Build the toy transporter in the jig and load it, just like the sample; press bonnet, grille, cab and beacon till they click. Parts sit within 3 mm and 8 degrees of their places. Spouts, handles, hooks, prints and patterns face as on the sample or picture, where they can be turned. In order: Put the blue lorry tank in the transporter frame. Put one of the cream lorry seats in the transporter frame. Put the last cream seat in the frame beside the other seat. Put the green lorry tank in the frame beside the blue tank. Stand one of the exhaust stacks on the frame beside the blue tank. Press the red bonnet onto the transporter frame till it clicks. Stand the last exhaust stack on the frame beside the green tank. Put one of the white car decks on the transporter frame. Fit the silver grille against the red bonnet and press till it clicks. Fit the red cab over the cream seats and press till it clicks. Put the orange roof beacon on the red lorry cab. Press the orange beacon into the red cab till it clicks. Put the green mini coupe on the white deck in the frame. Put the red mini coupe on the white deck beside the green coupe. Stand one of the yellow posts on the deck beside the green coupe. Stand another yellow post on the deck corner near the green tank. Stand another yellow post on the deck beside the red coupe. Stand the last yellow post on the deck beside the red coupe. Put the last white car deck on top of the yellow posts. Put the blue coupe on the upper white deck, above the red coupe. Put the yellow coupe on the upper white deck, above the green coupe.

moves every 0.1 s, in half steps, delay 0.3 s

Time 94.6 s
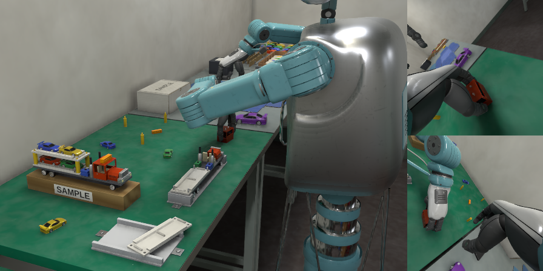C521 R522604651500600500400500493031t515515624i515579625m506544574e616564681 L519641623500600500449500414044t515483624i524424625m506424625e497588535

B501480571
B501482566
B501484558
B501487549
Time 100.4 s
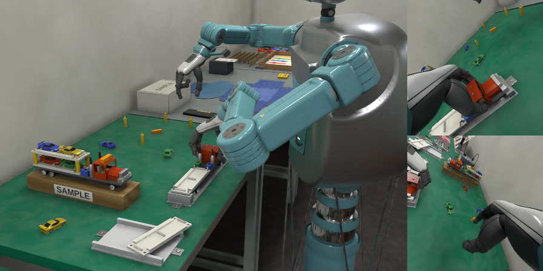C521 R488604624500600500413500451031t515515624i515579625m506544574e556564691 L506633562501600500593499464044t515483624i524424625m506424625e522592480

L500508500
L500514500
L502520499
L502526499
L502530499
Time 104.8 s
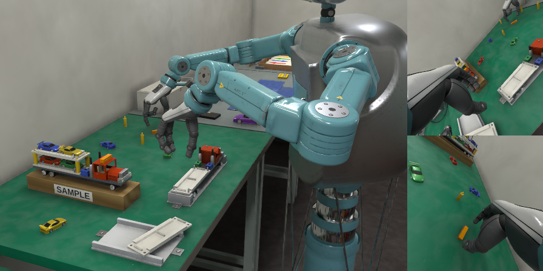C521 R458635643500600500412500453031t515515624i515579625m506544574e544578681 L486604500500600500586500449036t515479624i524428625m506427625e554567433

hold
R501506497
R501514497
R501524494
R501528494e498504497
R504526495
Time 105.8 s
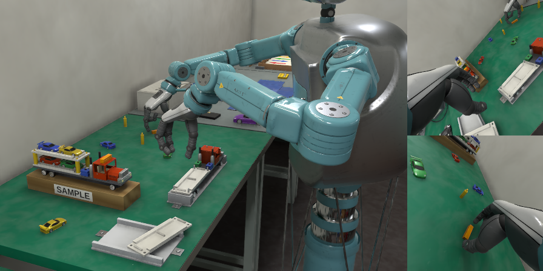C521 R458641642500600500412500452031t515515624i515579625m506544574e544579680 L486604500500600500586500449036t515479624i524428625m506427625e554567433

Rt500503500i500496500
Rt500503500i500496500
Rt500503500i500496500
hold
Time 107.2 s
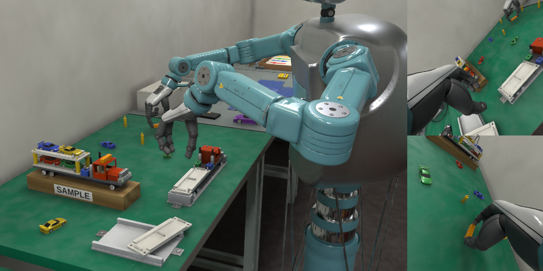C521 R460633639500600500417500445019t515523624i517569625m506544568e544577681 L486604500500600500586500449036t515479624i524428625m506427625e554567433

R559468405499422498500m500500497e465496473
R558488403499422498500
R558498403499424498500
R558500403499424498500
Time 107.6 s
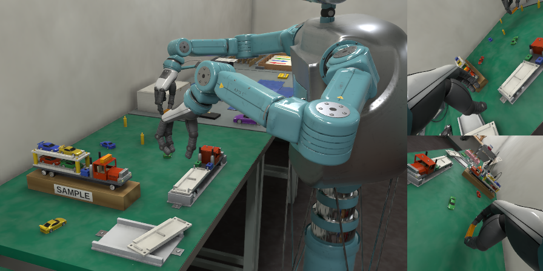C521 R470617623499600501450500413019t514523624i516569625m507544565e541573680 L486604500500600500586500449036t515479624i524428625m506427625e554567433

R559500405500424500500
R559500405500424500500
R559500405499424498500t504525493m500501500e448504422
R557500406499424498500e448500412
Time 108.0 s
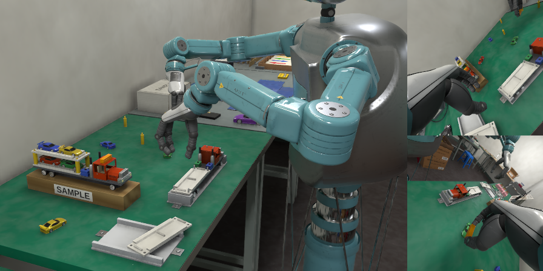C521 R482615603500600500504500400019t514523624i516569625m507544563e532575672 L486604500500600500586500449036t515479624i524428625m506427625e554567433

R556500407500424500500e453500404
R557500409500426500500e457500396
R551506418500432500500
R540518434500442500500
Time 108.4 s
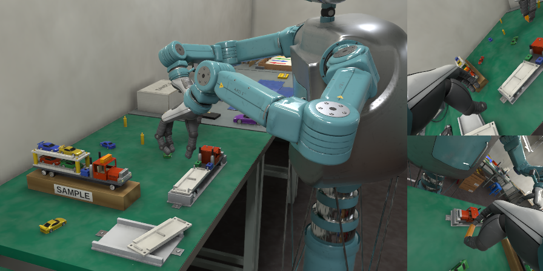C521 R494615583500600500556500417019t515523624i516569625m507545563e521576656 L486604500500600500586500449036t515479624i524428625m506427625e554566433

R528526455500460500500
R516530477500478500500
R506522491500490500500
hold
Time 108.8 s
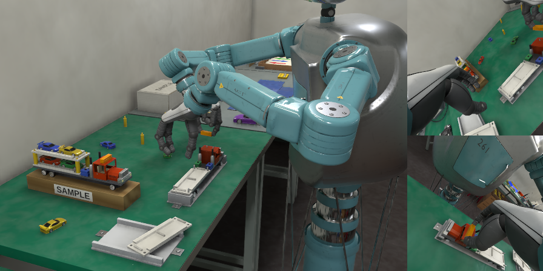C521 R504617566500600500589500454019t516523624i516569625m507545563e515576635 L486604500500600500586500449036t515479624i524428625m506427625e554567433

R500502500
hold
hold
R499502498
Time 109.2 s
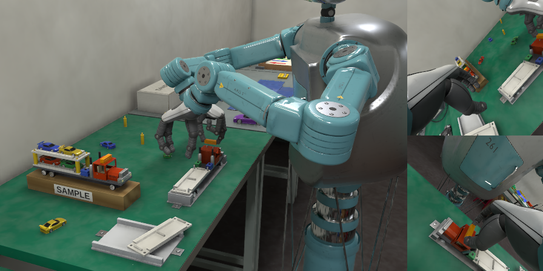C521 R507621563500600500593500464019t516523624i516569625m507545563e514578630 L486604500500600500586500449036t515479624i524428625m506427625e554567433

R496504498
R496506498
R499508498
R500508500
R500508500
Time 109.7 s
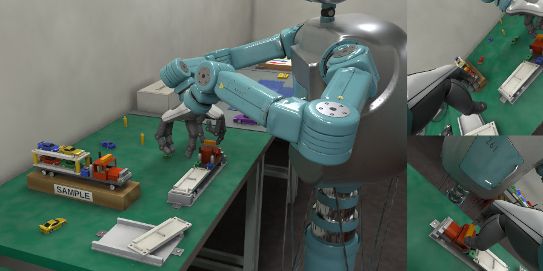C521 R506622563500600500593500464019t516523624i516569625m507545563e514579630 L486604500500600500586500449036t515479624i524428625m506427625e554567433

R500510500
R500510500
R500508500
R500510500
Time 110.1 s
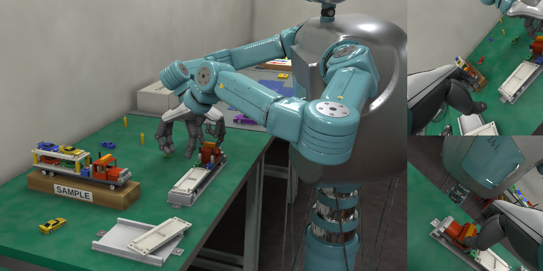C521 R506623563500600500593500464019t516523624i516569625m507545563e515579630 L486604500500600500586500449036t515479624i524428625m506427625e554567433

R500510500
hold
hold
R500506500t502513497i501488497
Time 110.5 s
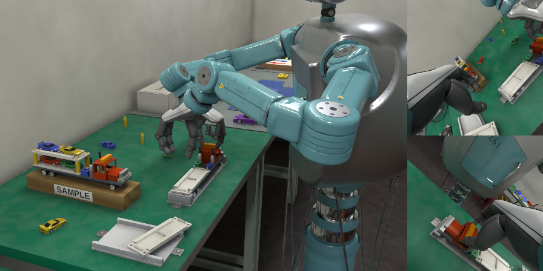C521 R506625563500600500593500464019t516523624i516569625m507545563e515580630 L486604500500600500586500449036t515479624i524428625m506427625e554566433

R500504500t499500500i500499500
R500502500t500499500i500501500
Rt500499500i500501500
R500500500t500498500i500502500
R500498500t500498500i500502500
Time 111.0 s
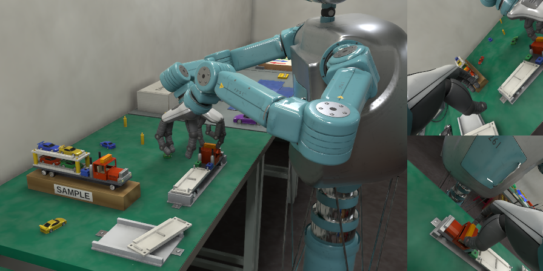C521 R506624563500600500593500464021t516522624i516570625m507545563e515580630 L486604500500600500586500449036t515479624i524428625m506427625e554567433

R500490500t500494500i500506500m500499504
R500484500t500496500i500504500m500498507
R500482500m500498507
R500484500m500500506
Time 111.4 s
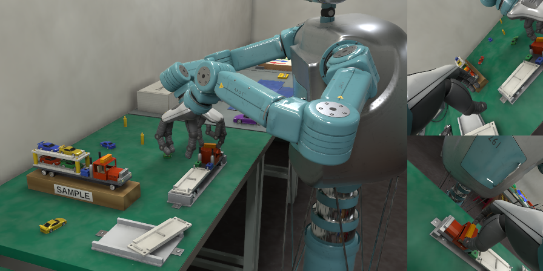C521 R506624563500600500593500464025t516519624i516573625m507545563e515580630 L486604500500600500586500449036t515479624i524428625m506427625e554567433

R500490500m500501504
Ri499501500m500501503
hold
Rt500505500i500496500
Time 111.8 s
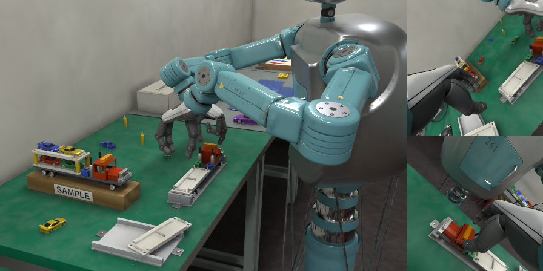C521 R506621563500600500593500464029t516516624i516576625m507543572e514579630 L486604500500600500586500449036t515479624i524428625m506427625e554567433

hold
Ri500495500
Rt500504500i500496500
Ri500496500
Rt500503500i500496500
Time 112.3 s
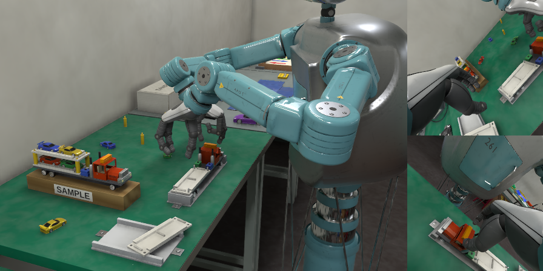C521 R506621563500600500593500464025t516519624i515574625m507544574e514578630 L486604500500600500586500449036t515479624i524428625m506427625e554567433

Rt500504500i500496500
Ri500496500
Rt500504500i500496500
Rt499504500i500496500
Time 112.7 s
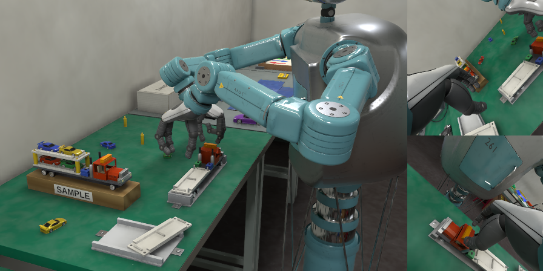C521 R506621563500600500593500464018t516523624i515569625m507544574e514578630 L486604500500600500586500449036t515479624i524428625m506427625e554567433

Rt499504500i500495500
Rt499504500i500495500
Rt500504500i500495500
Rt500504500i500495500
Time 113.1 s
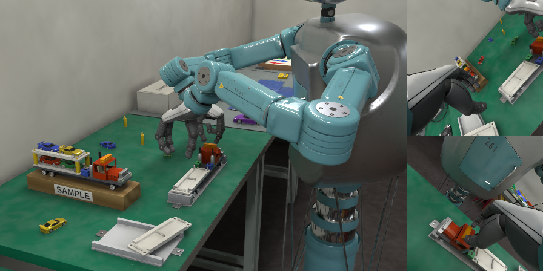C521 R506621563500600500593500464011t515528624i516564625m507544574e514578630 L486604500500600500586500449036t515479624i524428625m506427625e554567433

Rt500504500i501495500
Rt500504500i501495500
Rt500504500i501495500
Rt500504500i500495500
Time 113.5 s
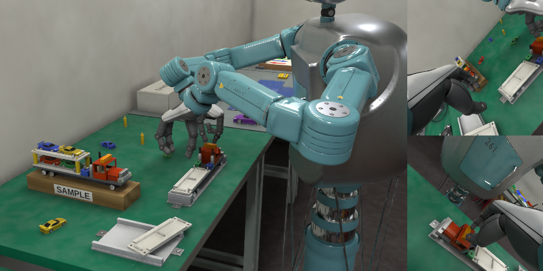C521 R506621563500600500593500464004t515532624i516558626m507544574e514578630 L486604500500600500586500449036t515479624i524428625m506427625e554567433

Rt500504500
Rt500504500
Rt500505500
Rt500502500i500499500
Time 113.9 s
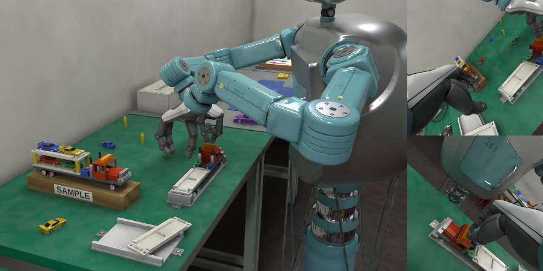C521 R506621563500600500593500464000t515537624i517553626m507544574e514578630 L486604500500600500586500449036t515479624i524428625m506427625e554567433

R501500502t500505499i500496499m500500499
Rt500505498m500500497
R500502500i501495498
R500502500t500503499i500497499m500500497
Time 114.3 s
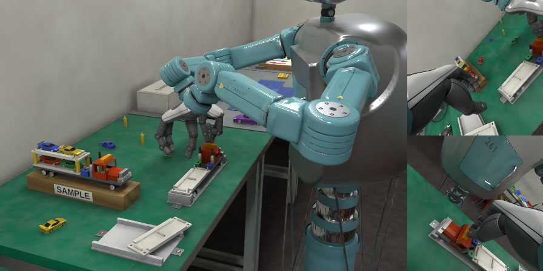C521 R506621563500600500593500464000t515539625i517551626m507544574e514578630 L486604500500600500586500449036t515479624i524428625m506427625e554567433

Ri500499500m500500499
Rt500503499i500501500m500500501
Rt501505498i501498499
Rt501505498i501496498m499500500
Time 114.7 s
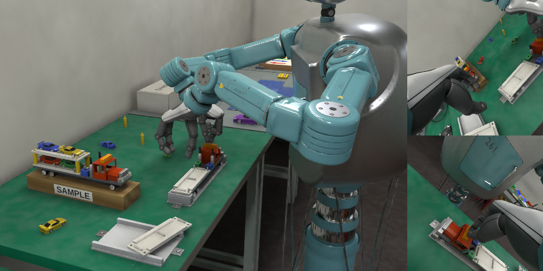C521 R506621563500600500593500464000t515538625i517549625m507544571e514579630 L486604500500600500586500449036t515479624i524428625m506427625e554567433

Ri501496499m500500498
Rt500504499
R500504500m500500498
R500508500
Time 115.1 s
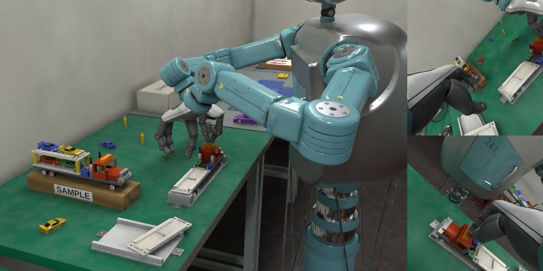C521 R506621563500600500593500464000t515540624i517551625m506544571e514579630 L486604500500600500586500449036t515479624i524428625m506427625e554567433

R500510500m500500499
R500514500t501508497i501492497
R500520500t502518493i503483492m500500499
R500526500t503527488i504474486m500500498
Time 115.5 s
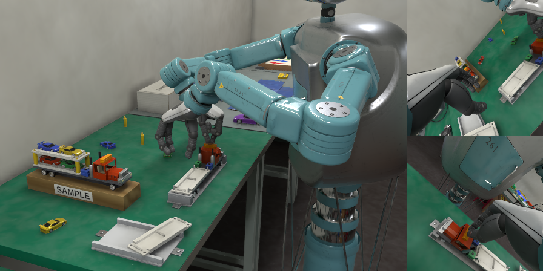C521 R506621563500600500593500464000t515540624i517551626m506544569e514579630 L486604500500600500586500449036t515479624i524428625m506427625e554567433

R502530499i505475487m500500497
R502532499m500500497
R503534501m500500497
Rm500501498
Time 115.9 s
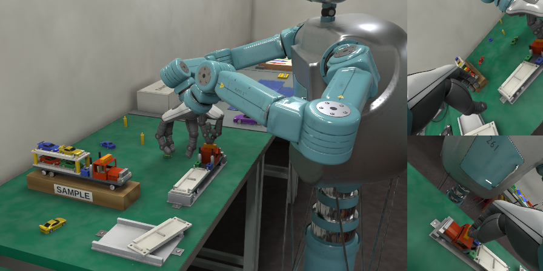C521 R506622563499600500593500464000t515541624i517549625m506544568e515579630 L486604500500600500586500449036t515479624i524428625m506427625e554566433

Rm500501498
hold
hold
R503526501
R503518501e501502502
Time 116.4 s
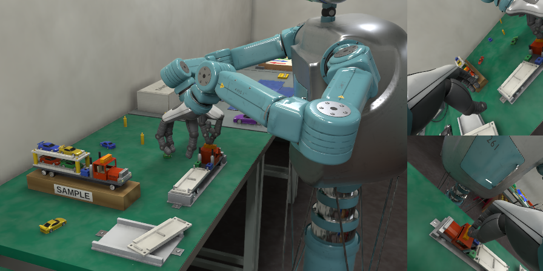C521 R506622563499600500593501463000t515541624i517549625m506545563e515579630 L486604500500600500586500449036t515479624i524428625m506427625e554567433

R503508501
R503494501t504525489i505476488
R501482502499502498500t503517493i503485493m500500502
R499468506499508498500t503499499i500502499m500500506
R495446518500520500500t502487501i499515501m500497509
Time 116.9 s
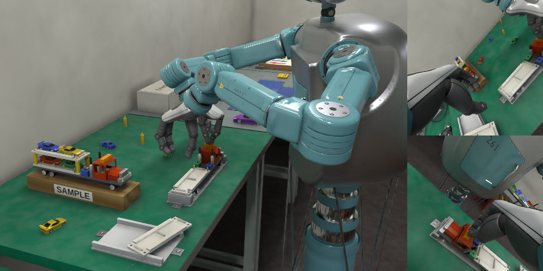C521 R506622563499600500593501464000t514541624i517549625m506545563e514578630 L486604500500600500586500449036t515479624i524428625m506427625e554567433

R491430530500534500500t501487501i498516501m500499508
R485432546500550500500i498512501m500500506
R481448558499562498500i499505500m500500502e521480592 L501500502
R480470567499568498500m500500501e533486603 L499500513500498500500
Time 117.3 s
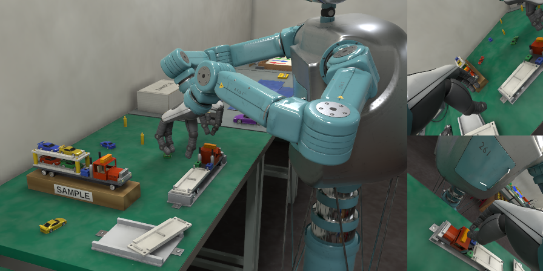C521 R505611566499600500587501451005t515532624i516561626m506543572e514574636 L486604500500600500586500449036t515479624i524428625m506427625e554566433

R479488569500572500500 L496500529500496500500
R479498569500572500500 L490502557499490498500
R477502571499572498500 L486502584500486500500e426520547
R479502572499570498500 L483510610500482500500
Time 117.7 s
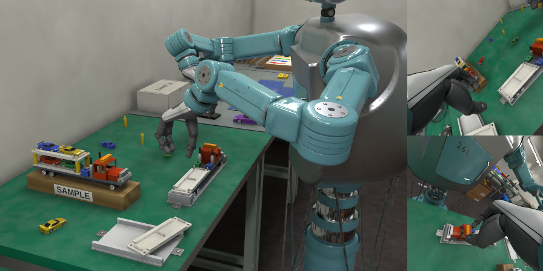C521 R501604579499600500555500416012t515528625i515566626m506543574e521572657 L486604503500600500587500450036t515479624i524428625m506427625e552567434

R479502572500570500500 L481518626500480500500
R479500569502572499500 L480532632500478500500
R479500569500572500500 L479542634500478500500
R479500569500572500500 L481552633501480502500e432536628
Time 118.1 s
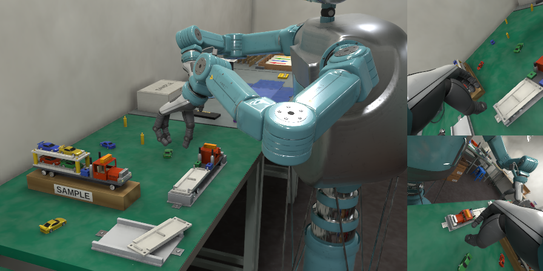C521 R497604592500600500513500401012t515528625i515566626m506543574e530571670 L483605520500600500591500460036t515479624i524428625m506427625e539571443

R479502572500572500500 L481554633501480502500
R479500569500572500500 L481556633501480502500
R480500567500570500500 L481556633500480500500
R481500561499564498500 L480556629500480500500e488520640
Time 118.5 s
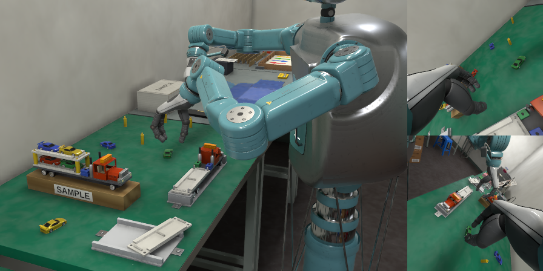C521 R493604607500600500461500408012t515528625i515566626m506543574e544569683 L479614548500600500597500474036t515479624i524428625m506427625e521580468

R484500552499558498500 L481554619501480502500e500512633
R490500536500542500500 L485552597501484502500e506504609
R493502522500526500500 L490548572501488502500e506494580
R497500509500514500500 L492536539e501488545
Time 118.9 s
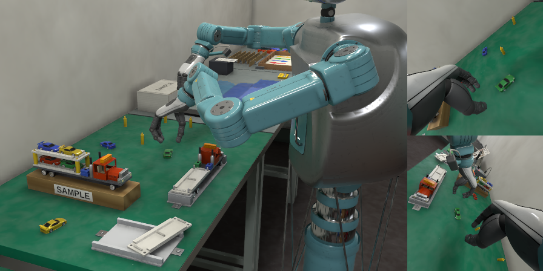C521 R489604621500600500423500437012t515528625i515566626m506543574e554566690 L475625575501600500599499489036t515479624i524428625m506427625e515585498

R499500503 L494522516e499490517
L498510504e498496504
hold
hold
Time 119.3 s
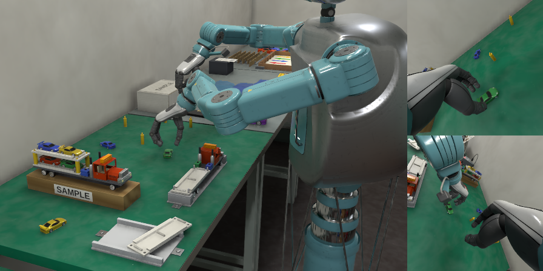C521 R488604625500600499413500451012t515528625i515566626m506543574e557565691 L473634588500600500600500497036t515479624i524428625m506427625e516584516

L499500498500498500500
hold
hold
L501506502500502500500
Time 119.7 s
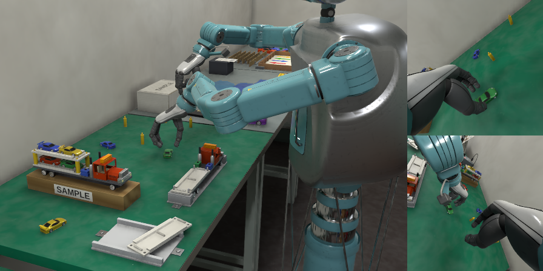C521 R488604625500600500413500451012t515528625i515566626m506543574e557565691 L473634589500600500600500496036t515479624i524428625m506427625e516584516

L499514503
L498524504500504500500
L499530506500504500500
L501526504500504500500
